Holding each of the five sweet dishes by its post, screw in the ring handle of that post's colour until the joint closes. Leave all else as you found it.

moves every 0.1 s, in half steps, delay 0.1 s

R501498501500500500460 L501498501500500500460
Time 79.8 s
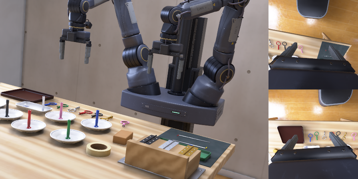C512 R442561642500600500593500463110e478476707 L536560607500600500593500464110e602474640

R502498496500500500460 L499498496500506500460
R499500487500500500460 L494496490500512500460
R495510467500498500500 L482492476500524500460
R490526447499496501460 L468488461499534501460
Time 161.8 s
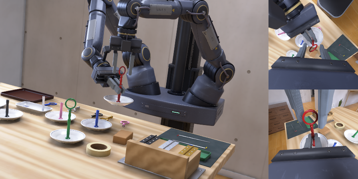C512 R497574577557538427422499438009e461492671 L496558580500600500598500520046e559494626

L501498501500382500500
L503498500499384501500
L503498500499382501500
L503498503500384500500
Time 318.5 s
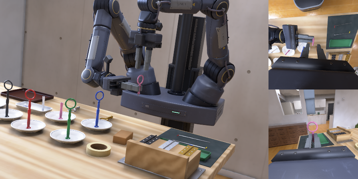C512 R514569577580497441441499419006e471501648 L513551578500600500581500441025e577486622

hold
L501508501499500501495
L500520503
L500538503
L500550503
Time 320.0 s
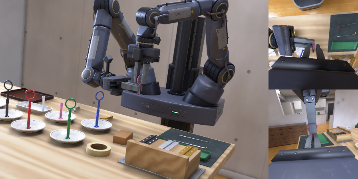C512 R514569577580497441441499419006e471501648 L512564578500600500581500441013e576487621

hold
hold
hold
R503498500500500500520
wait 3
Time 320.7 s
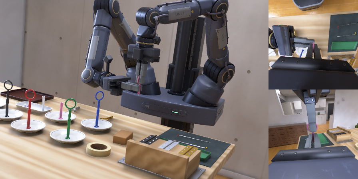C512 R514569577581497441441499419017e471501648 L512564578500600500581500441004e576487621

L503500503
hold
R495502507 L501490501
R487506512 L501476501
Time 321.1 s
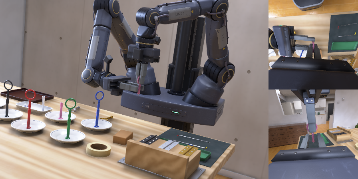C512 R514569577581497441441499419026e471501648 L513564578500600500581500441004e576487621

R476512518500500500508 L501460501
R472514522 L501448501
R468512518501504501500e491504502 L501452501
R463506509501508504500 L501470501500496500500
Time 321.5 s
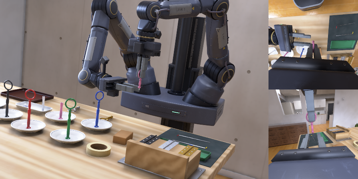C512 R509571580580497441441499420026e469502649 L512557578500600500581500441004e577486622

R449502500503516506500 L504490502500484500500
R428500497507522507500 L504498502500466500500
R407500498508528509500 L501498501500442500500
R391500495509534510500 L501498501500420500500
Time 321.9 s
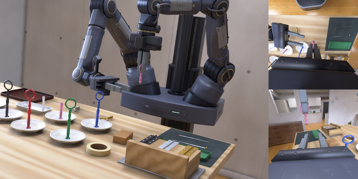C512 R496572581572503431431499427034e466500654 L513553578500600500589500455004e576486623

R377506494512538511500e490486528 L501498501501404501500
R376510496514538509500e492490521 L501500501499398501500
R376520496514540509500e489498515 L501500501499394501500
R385530498512538508500e487506506 L503498503500396500500
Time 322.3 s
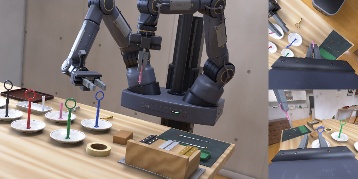C512 R474573579555512417417499445034e464497658 L512553578500600499599500513004e574485626

R397536498514538506500 L504498502501394501500
R418538498514538506500 L503498500501394501500
R441532499515538505500 L503500500500394500500
R462526499515540505500 L503498500500392500500
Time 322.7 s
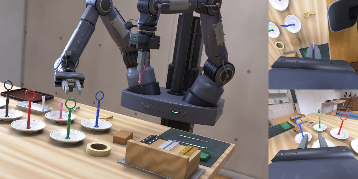C512 R450581579527524407404499472034e462498660 L512553578500600500556500583004e570485631

R480514499514538504500 L503498503499396501500
R493508501513534502500 L503498503499400501500
R496502501511528501500 L503498503500412500500
R497502503510522499500 L503498500501432501500
